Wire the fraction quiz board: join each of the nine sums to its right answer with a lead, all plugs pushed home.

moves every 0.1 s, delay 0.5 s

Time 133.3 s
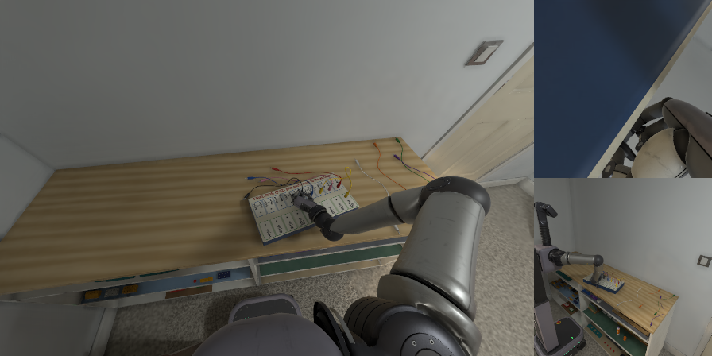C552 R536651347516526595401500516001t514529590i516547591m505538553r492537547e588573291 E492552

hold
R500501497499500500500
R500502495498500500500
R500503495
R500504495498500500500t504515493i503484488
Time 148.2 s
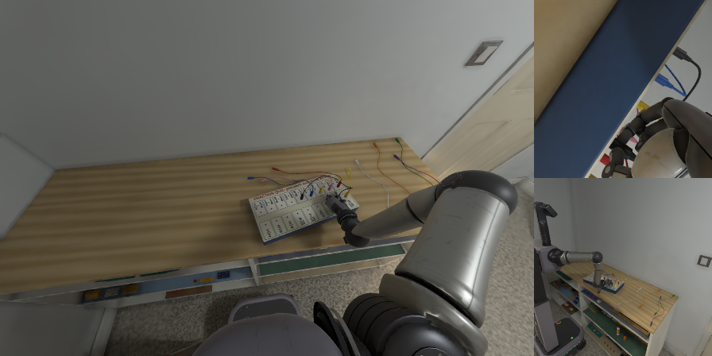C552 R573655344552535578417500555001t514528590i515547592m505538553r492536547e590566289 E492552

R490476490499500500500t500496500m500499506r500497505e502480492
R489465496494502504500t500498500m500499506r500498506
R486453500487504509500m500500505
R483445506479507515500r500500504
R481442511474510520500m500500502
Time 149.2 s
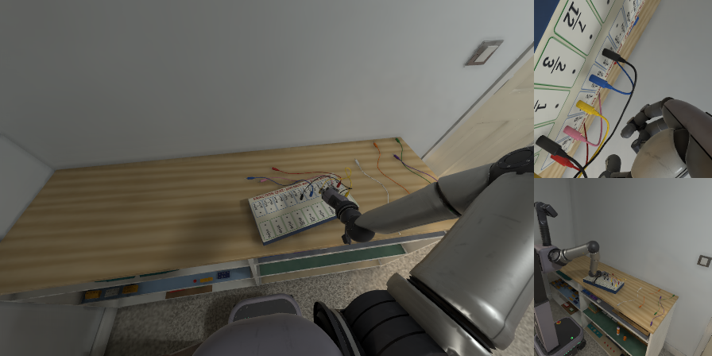C552 R563635338550554568419500559013t514521590i514557591m505537561r492534555e588545282 E492552

R483474519488504512500
R489484511
hold
hold
hold
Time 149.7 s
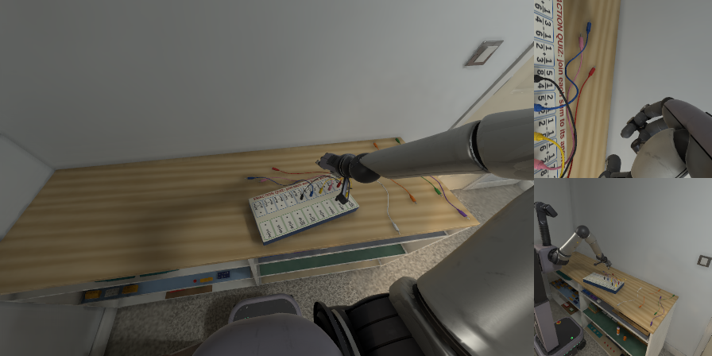C552 R554616348534588534430500571013t514521590i514557591m505536562r492534555e574521272 E492552

hold
hold
hold
R500500499
hold
hold
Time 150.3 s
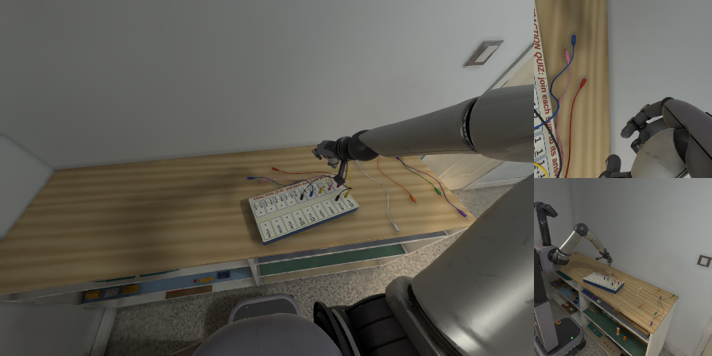C552 R550611351528593526431500573013t514521590i514557591m505536562r492534555e568519272 E492552

hold
B500501501
B502507510
B504517524
B505524533
B505522529
B503512516
B503509513
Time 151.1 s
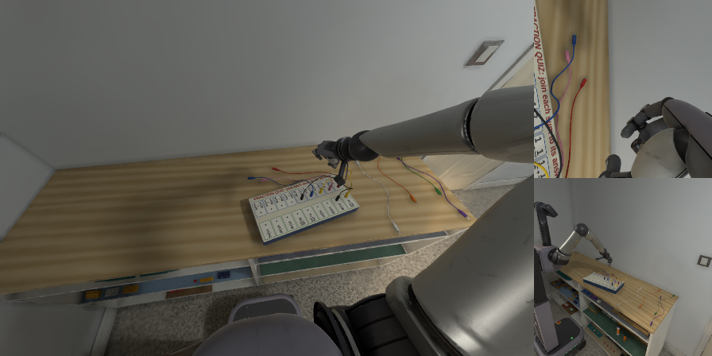C552 R550611351527593526431500573013t514521590i514557591m505536562r492534555e569519272 E492552

B505515523
B507522532
B507520529
B504511515
hold
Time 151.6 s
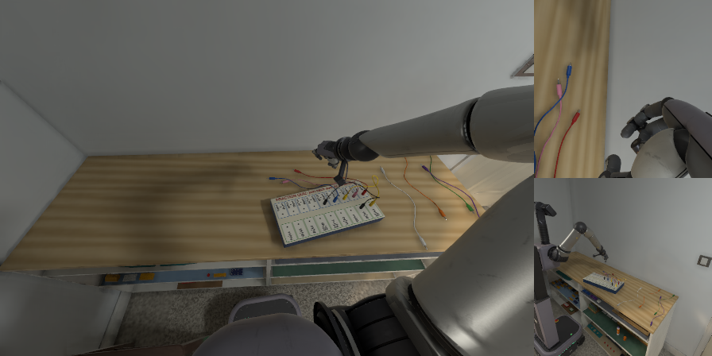C552 R551611351528592526431501573013t514521590i514557591m505536562r492534555e571519271 E492552

hold
hold
hold
hold
hold
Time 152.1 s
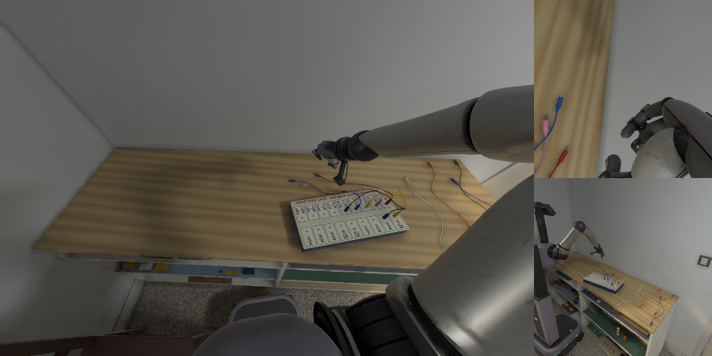C552 R552611351529592526431501573013t514521590i514557591m505536562r492534555e571519271 E492552

hold
hold
hold
hold
hold
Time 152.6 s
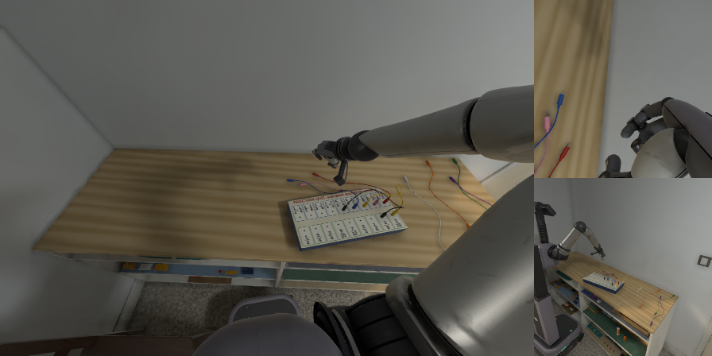C552 R551611351528593526431500573013t514521590i514557591m505536562r492534555e569519272 E492552

hold
R501502503498505504500
R503506507497511508500
R505511514494519515500
R508515519492526520500
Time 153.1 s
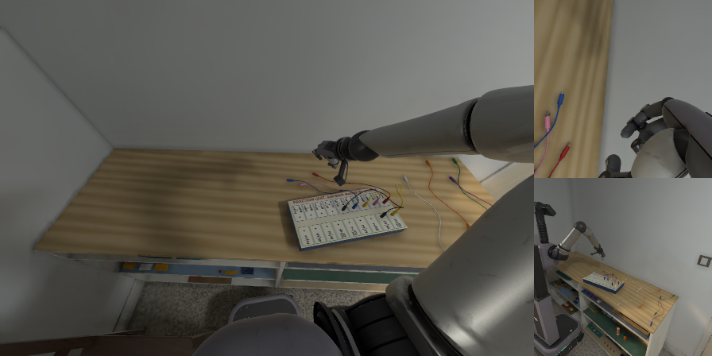C552 R551611351528593526431500573013t514521590i514557591m505536562r492534555e569519272 E492552

R510519523490531524500
R511522524489535526500
R512524525489537526500
R512526525489538525500
R512528525490539524500
R512531525490539522500
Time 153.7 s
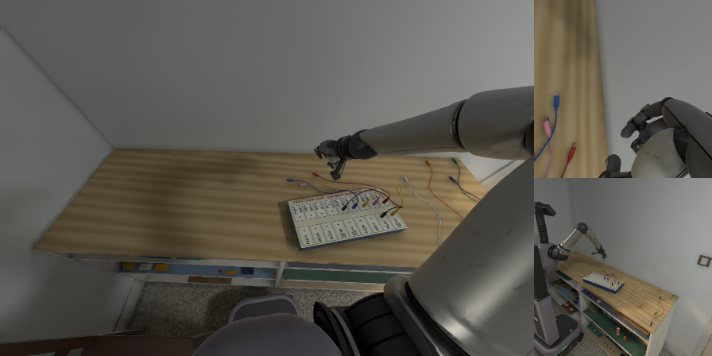C552 R552615355518597516446496584013t514521590i514557591m505536562r492534555e569522276 E492552

R513536526490541518500
R513540526490540511500
R510541525491534495500
R505539522493525480500
R499532518496514471500
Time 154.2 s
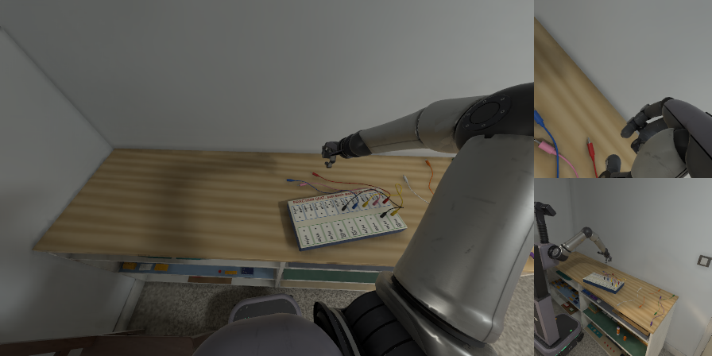C552 R556625365483599498498501600013t514521590i514557591m505536562r492534555e567531288 E492552

R495526514500507469500
R496524512502505479500
R499523510504506490500
R501517506503505498500
R502509503502503500500
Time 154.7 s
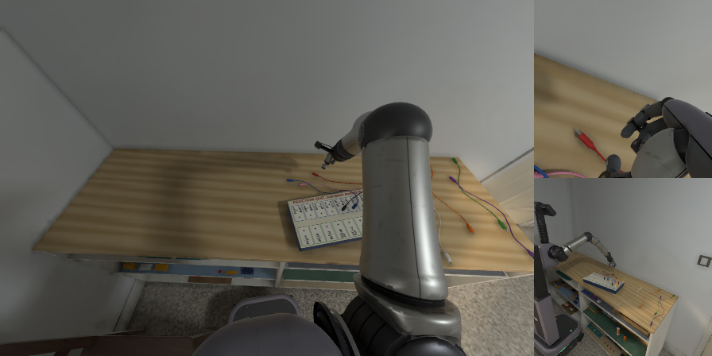C552 R562642375475597497549515586013t514521590i514557591m505536562r492534555e544546304 E492552

hold
hold
hold
hold
hold
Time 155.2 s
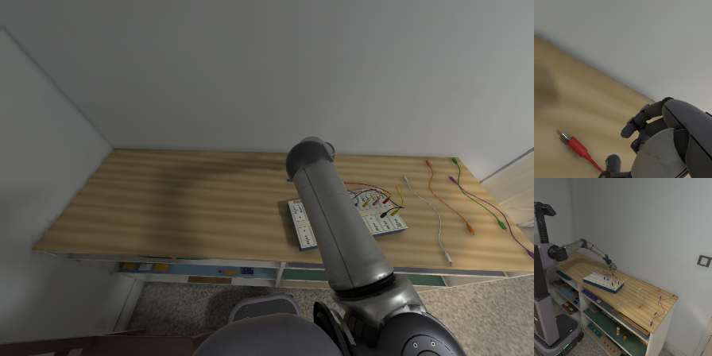C552 R562653381500600499560501580013t514521590i514557591m505536562r492534555e522566307 E492552

R499498499
R500497499
hold
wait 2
R497507500500499500500
R496517502500497500500
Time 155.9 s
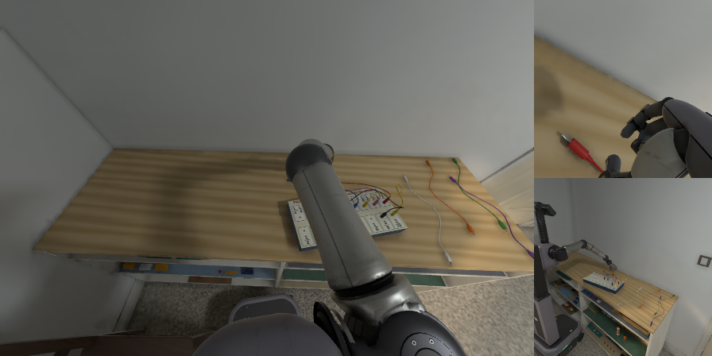C552 R563654381500600500561500579013t514521590i514557591m505536562r492534555e522568307 E492552

R495529504500495500500
R495536505501494500500
R496534503
R497527501
R499516500
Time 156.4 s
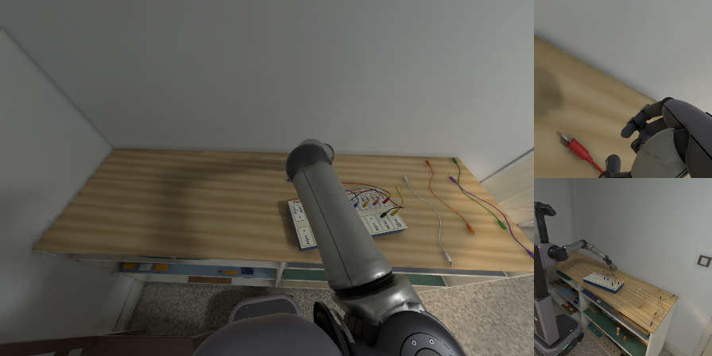C552 R562655381500600500560500580013t514521590i514557591m505536562r492534555e522568307 E492552

R499508499t500504500i500496500
R499503499i500495500
Rt500504500
Ri501495500
R499498499t500502500i500495500
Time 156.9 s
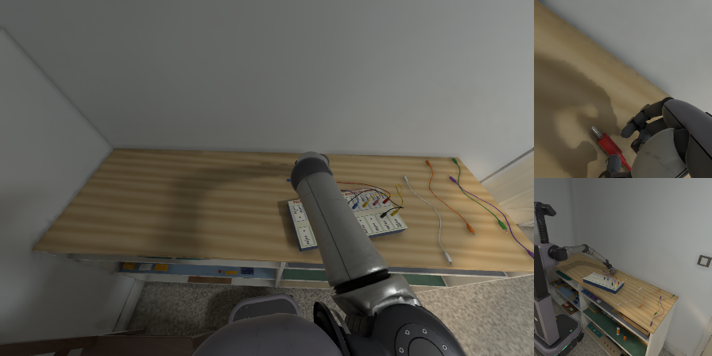C552 R561668383500600500556500583013t514521590i514557591m505536562r492534555e526578308 E492552

Rt500502500i500495500
R499496499t500503500i500495500
R499492499t500501500i500497500
R499489499t501504498i501494497m500500499r500500499
R499490499t502511494i503489492m500500497r500500497
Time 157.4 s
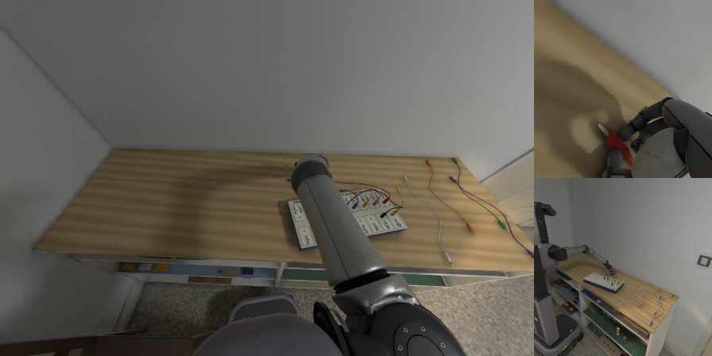C552 R561670383500600500556500583006t514525590i515551592m505536562r492534555e526581308 E492552

Rt502516491i503485489
Rm500500497
Rt502516492i503485491m500500497r500500498
Ri503485490r500500498
Rm500500497r500500498
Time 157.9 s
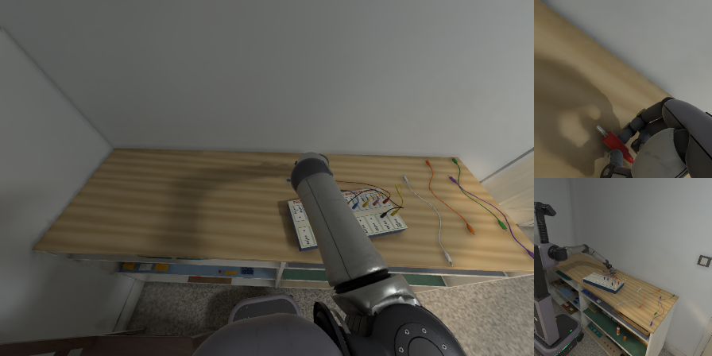C552 R561668383500600500556500583002t514527590i515547592m505536561r492534555e526579308 E492552

R500492497499498498500r500500498
R502482494498495496500
R503466491496488493500m500500498r500500498
R503451487493478489500
R501438484492469486500
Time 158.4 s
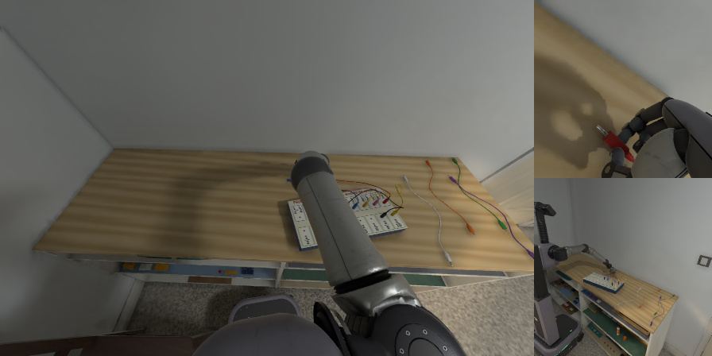C552 R561667383500600500556500583000t514528589i516546591m505537557r492534551e526577308 E492552

R498428483493462485500m500501499r500501499
R493424484496458484500
R489424486499456484500
R487430488502457483500
R486437490504459482500r500501499
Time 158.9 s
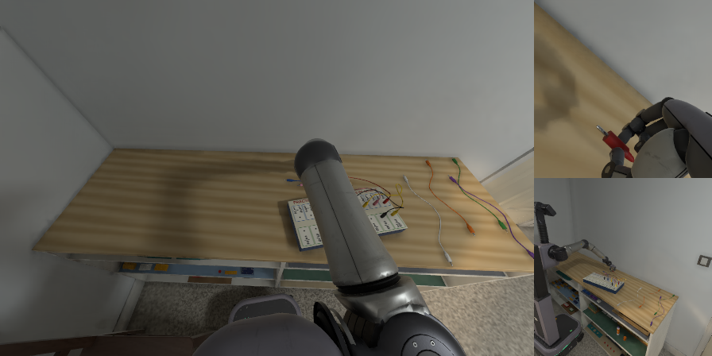C552 R563655380510599496541500591000t514528589i516546591m506537554r492534549e526566308 E492552

R487448492505466483500
R490460494505474486500
R493474496504483490500
R496486498502491495500
hold
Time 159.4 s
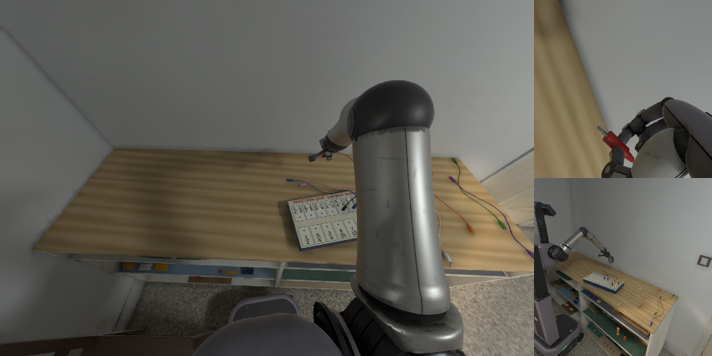C552 R561625375534594506482500598001t514529589i516546591m506537553r492535548e539535298 E492552

hold
hold
hold
hold
R498499499
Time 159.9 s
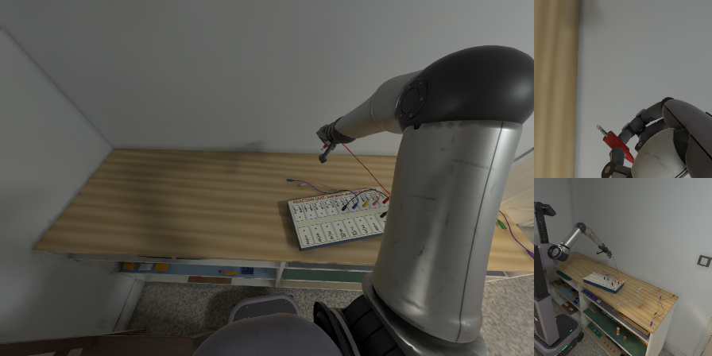C552 R558612373544587524453500588001t514528589i516546591m506537553r492536547e546524288 E492552

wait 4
B497497496
B490488484
B482478471
B480475468
B485481476
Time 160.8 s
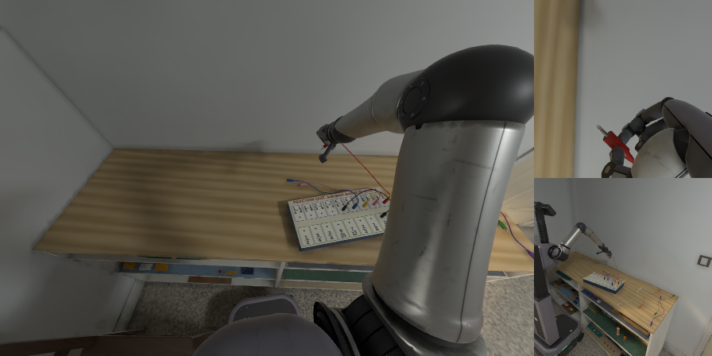C552 R558612373544587524453500588001t514528589i516546591m506537553r492536547e547523288 E492552

B492490487
B492489486
B486480475
B482474468
R510499495 B485478474
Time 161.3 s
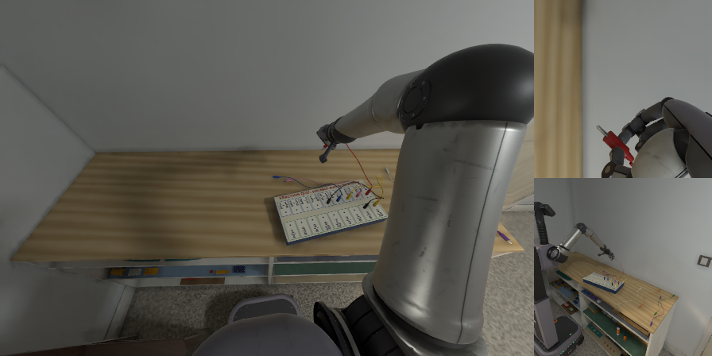C552 R558612373544587524453500588001t514528589i516546591m506537553r492536547e546523287 E492552

B493489488
hold
hold
hold
hold
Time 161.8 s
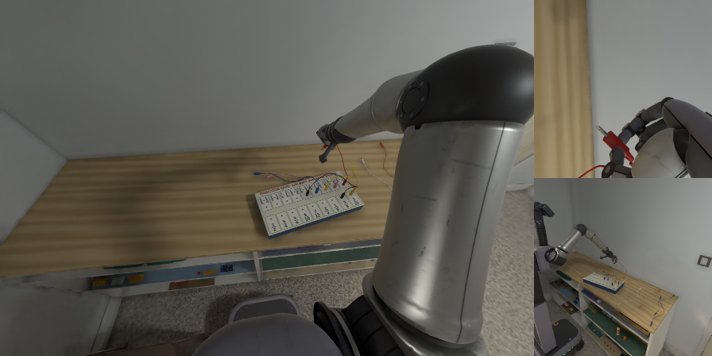C552 R558612373544586523453500588001t514528589i516546591m506537553r492536547e548523287 E492552

hold
hold
hold
hold
hold
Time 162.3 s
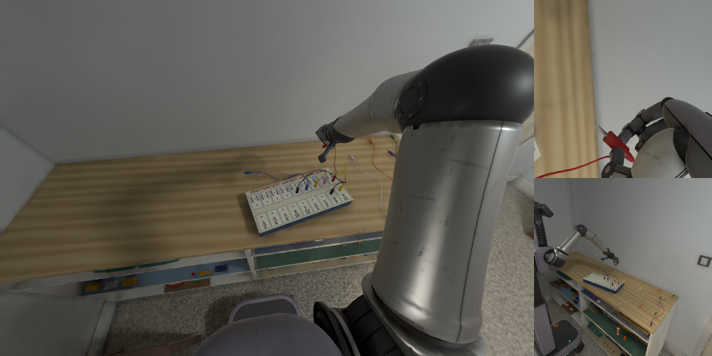C552 R558612373544586523453500588001t514528589i516546591m506537553r492536547e548523287 E492552

R497497489502497497500
R492495477504493493500
R486493460507487488500
R483493446509482484500
R482500434511479482500
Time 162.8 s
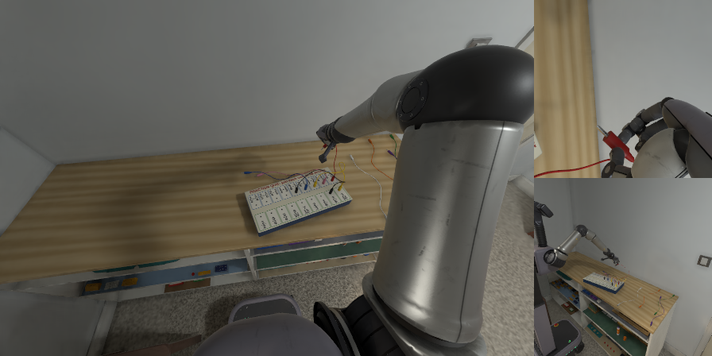C552 R558612373544587524453500588001t514528589i516546591m506537553r492536547e547523288 E492552

R484512431510478481500
R492534445509479483500
R501554465508482485500e504531541
R510568487511485488500
R516570502515488489500
